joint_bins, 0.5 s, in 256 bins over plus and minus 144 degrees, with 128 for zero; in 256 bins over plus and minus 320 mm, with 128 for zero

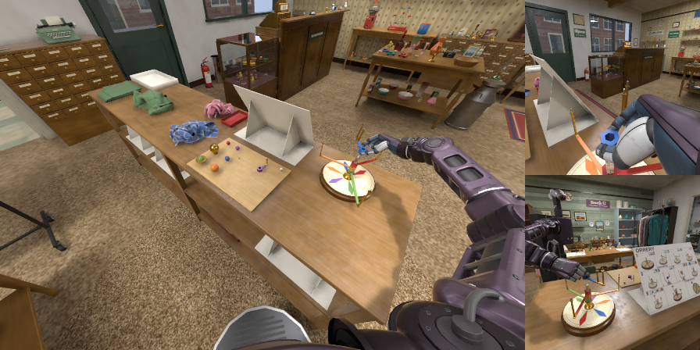R joints 48 71 -47 58 128 -42 -11, 565 -470 179, 34 61 -72, 93 -33 16, 9, tips 15 24 104, 13 54 105, 6 38 53, -9 36 47, -18 35 43. Torso joints 689. Base. Head -10 47. Camera 129 -18 590, 67 -12 -73, -17 -98 0

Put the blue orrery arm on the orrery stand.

127 126 129 125 128 127 125 0 127 127 128 128 128 128 128 128 128 128 128 128 128 128 128 128 128 128 128 128 128
